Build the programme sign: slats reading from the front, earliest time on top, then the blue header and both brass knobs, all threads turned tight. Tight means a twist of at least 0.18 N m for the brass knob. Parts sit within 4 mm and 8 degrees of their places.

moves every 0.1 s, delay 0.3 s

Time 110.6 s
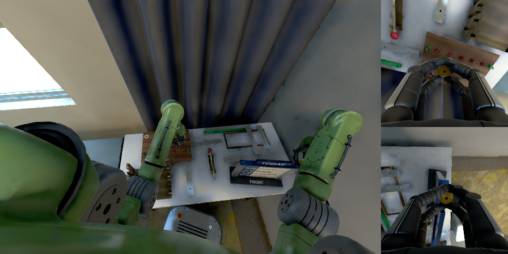C557 R621656306506599484511484402000t520502643i518508648m482505646r482499643e572605254 L486674340499600501405499470000t520502645i518496645m482496645r482503646e462626268

L547484475500532499500
L546484474500531499500
L547483476499532499500
L548483478499533500500
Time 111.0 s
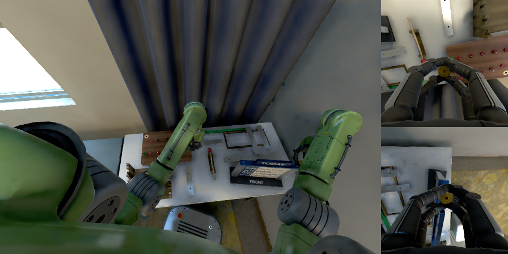C557 R621656306506599484511484402000t520502643i518508648m482505646r482499643e572605254 L507668332499600500401499517000t520502645i518496645m482497645r482503646e466623269

L549482481500532500500
L549483482500532499500e528485509
L549483483499532499500e531482508
L548483483500532499500e534483508
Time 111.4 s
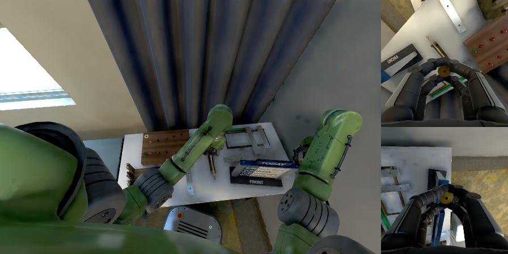C557 R621656306506599484511484402000t520502643i518508648m482506646r482499643e572606254 L528661322499600500421499561000t520503645i518496645m482496645r482503646e474620272

L547486483500533499500e533487506
L543492484500533499500
L530503489500522499500
L517513494
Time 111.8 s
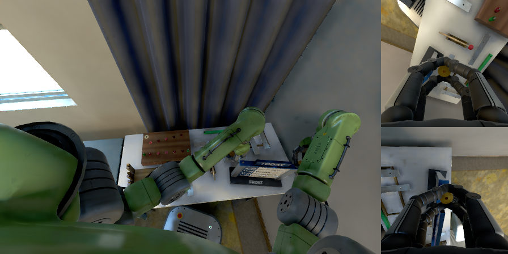C557 R621658306506599484511484402000t520502643i518508648m482505646r482499643e571606253 L550655315499600500458499591000t520502645i518496645m482497645r482503646e487614275

L506512497500501499500
hold
hold
hold
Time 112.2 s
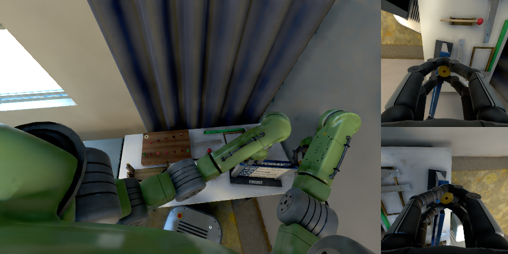C557 R620658306506599484511484402000t520502643i518508648m482505646r482499643e571606254 L564656310499600500489500599000t520503645i518496645m482496645r482503646e497612276

hold
hold
hold
L498499500
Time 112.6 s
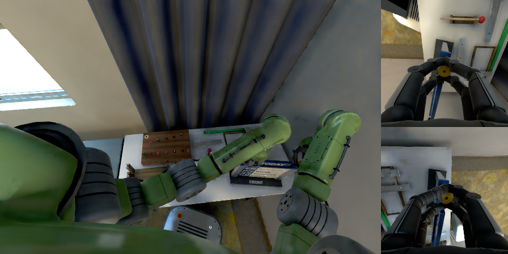C557 R620658306506599484511484402000t520502643i518508648m482505646r482499643e571606253 L565657309500600500490500599000t520502645i518496645m482497645r482503646e497613276

hold
hold
L498499499
hold
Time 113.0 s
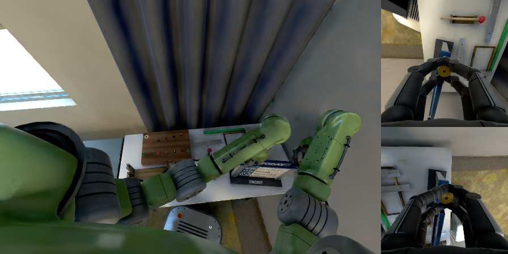C557 R620658306506599484511484402000t520502643i518508648m482505646r482499643e571606253 L564657310500600500489500599000t520502645i518496645m482496645r482503646e497613276

R502501500
R508504500499501500500
R509506500
R505505500
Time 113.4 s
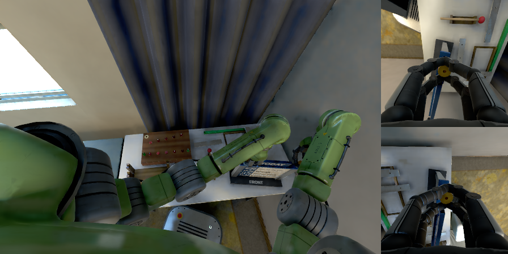C557 R620658306506599484511484402000t520502643i518508648m482505646r482499643e571606253 L564657310500600500489500599000t520502645i518496645m482496645r482503646e497613276

R500505500
R498504499
R498503499
R498503499
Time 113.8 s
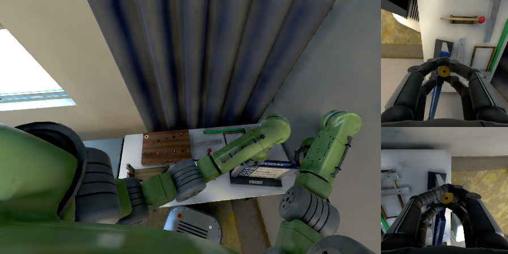C557 R624660306505598483510483402000t520502643i518508648m482506646r482499643e573607255 L564657310500600500489500599000t520502645i518496645m482496645r482503646e497613276

hold
hold
hold
R499500499t499524483i500453461m500459467r500535472
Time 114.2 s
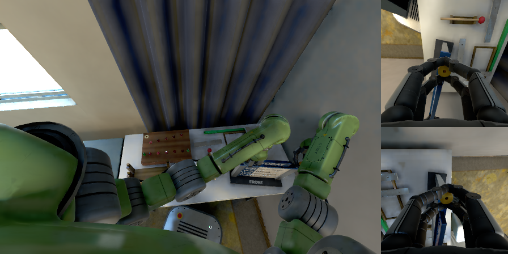C557 R624662306506598483510483402000t520502643i518508649m482505646r482499643e574608255 L564657310500600500489500599000t520502645i518496645m482497645r482503646e497613276

R499501499m500460467
R499501499t499522485i500456466m500462471r500532476
R499501499i500455464m500462470r500533475
Rt499514491i500465475m500471480r500524484
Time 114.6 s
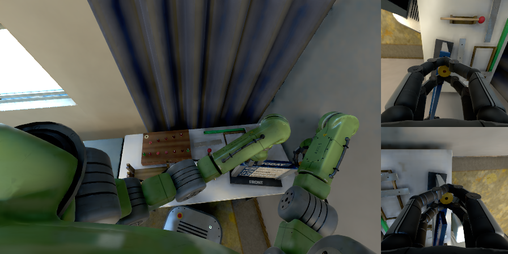C557 R624662306506598483510483402000t520502643i518508649m482505646r482499643e573608255 L564657310500600500489500599000t520502645i518496645m482496645r482503646e497613276

Rt499495500i500489491m500494494r500502497
Rt499482503i500507497m500511500r500485503
Rt499481504i500511499m500513501r500483503
Rt499485504i500512501m500515503r500483505
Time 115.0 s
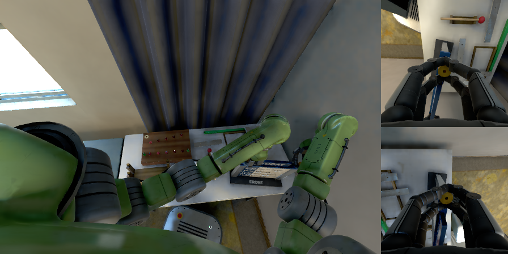C557 R624663306506598483510483402000t520502643i518508648m482505646r482499643e573608255 L564657310500600500489500599000t520502645i518496645m482496645r482503646e497613276

R498499500m500511502r500491502
Rm500504501r500497501
Ri500501500m500500501r500497501
Rm500498500
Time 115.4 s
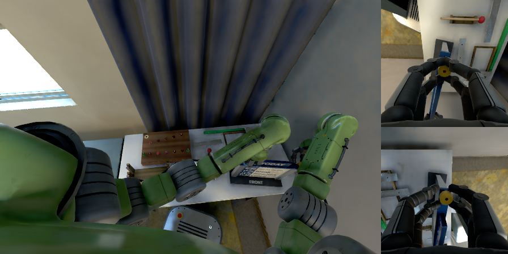C557 R624663306506598483510483402018t519483646i518517646m482517646r482484646e573608255 L564657310500600500489500599000t520502645i518496645m482496645r482503646e497613276

Rr500497501
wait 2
R499500498503500501500r500496501 L492502498
R499500497506500502500 L487505497
R499500496507500502500 L489506497
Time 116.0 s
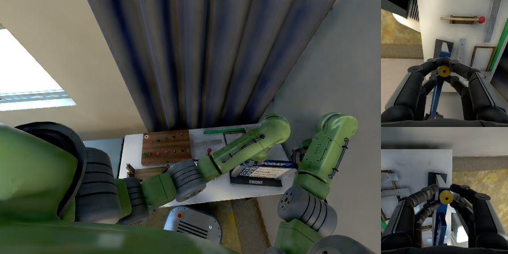C557 R624663306506598483510483402021t518482647i518518646m482518647r482483646e573608255 L564657310500600500489500599000t520502645i518496645m482496645r482503646e497613276

R499499496508499502500 L495506498
R499499496508499502500r500501500 L499506499
R500499497507500502500 L499505500
Rr500502500 L499503500
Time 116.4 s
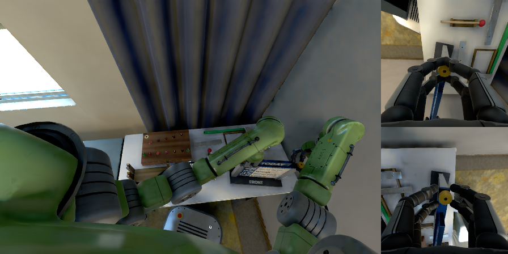C557 R624663305503600492510492401021t518482647i518518646m482518647r482480647e573610252 L561660309500600500489500599000t520502645i518496645m482496645r482503646e494615275

R499500499
R499500500500500500500
R499499500t500504500i500498500m500497500r500503500
Rt500506500i500495500m500494500r500506500
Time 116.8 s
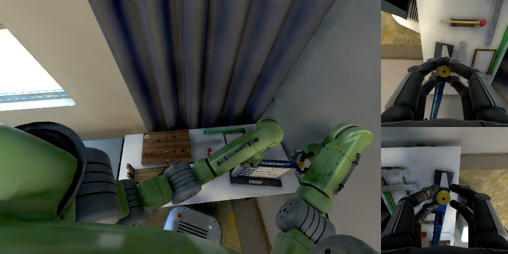C557 R624663305500600500511500401021t518482647i518518646m482518647r482481647e572612249 L561661309500600500489500599000t520502645i518496645m482496645r482503646e494616275

Rm500495500
Rt500501500i500498500m500499500r500501500 Lt499486492i500521488m500522488r500478487
Rt500506498i500493498m500492497r500508497 Lt499486493m500521489r500478488
Rt500501500i500498500m500499500r500501500
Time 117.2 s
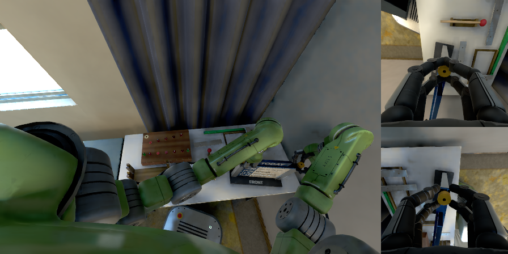C557 R624663305500600500511500401014t518486647i518516646m482515647r482485647e572612248 L561662309500600500489500599000t520502645i518496645m482496645r482503646e494616275

Lt499484491i500524486m500524486r500476485
Rt500498501 Lt499482489i500526483m500527483r500472482
Lt499480488i500529482m500529481r500470480
Rt500499500 Lt499485492i500521488m500522488r500477487
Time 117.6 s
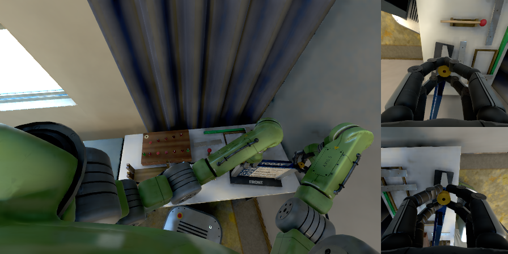C557 R624663305500600500511500401006t518490646i518511646m482510646r482489646e572612249 L561662309500600500489500599000t520503646i518496645m482497646r482503646e494616275

Lt499484491i500523486m500524486r500475485
R498499499 Lt499482489i500526483m500526483r500472482
R497498499 Lt499480488i500529481m500529481r500469479
hold
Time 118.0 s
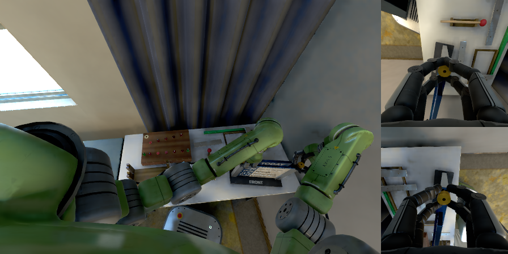C557 R624663305500600500511500401008t518488647i518512646m482512647r482488647e572612249 L561662309500600500489500599000t520503646i518496645m482497645r482504646e494616275

hold
hold
Rt500506500i500496500m500495500r500505500 L498500499t499483490i500524485m500525485r500473483
L498501499t499485492i500522488m500522488r500476486
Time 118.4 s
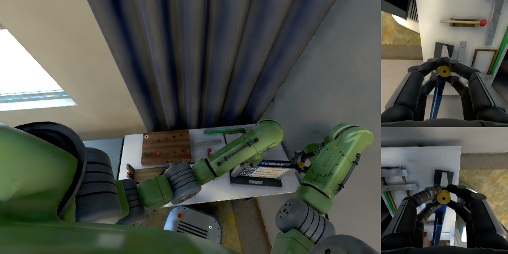C557 R623663305500600500511500401009t518487647i518512646m482512647r482488647e571612248 L561662309500600500489500599000t520503646i518496645m482497645r482504646e493616275

Rt500506500i500495500m500495500r500506500 L498502499t499487493i500519489m500519489r500479488
Rt500505499i500495500m500495500r500505500 Lt499488493i500518490m500518490r500480489
Ri500495500 L498500499t499489494i500516491m500516491r500482490
Rt500505498i500495498m500494497r500506497 Li500515492m500515492r500483491
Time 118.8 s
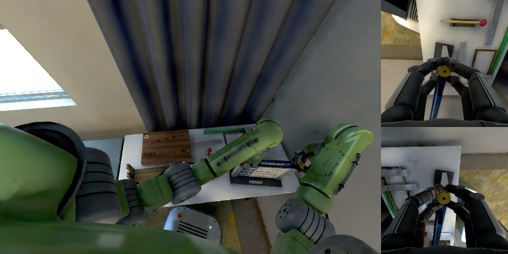C557 R623663305500600500511500401002t519491647i518509646m482508647r482492647e571612248 L561662309500600500489500599000t519503646i518496645m482497645r482504646e493616275

Rt500507497i500493497m500491496r500509496 Lt499489495i500515493
Lt499490495i500514493m500514493r500484492
Rt500509496i500491495m500490495r500511495
Ri500491496m500489495r500512495 L498501499
R498499499500503500500t499508497i500490495m500487494r500514494 L498501499500503500500m500513493
